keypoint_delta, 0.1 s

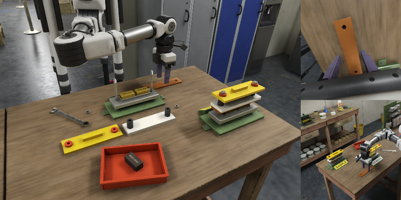R 60 445 864, 0 100 -1, 46 -1 -89, 53. Base. Camera 1343, 1 55 84, 100 -1 0

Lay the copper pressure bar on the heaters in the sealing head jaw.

R500506500500500500500500500 B500500500
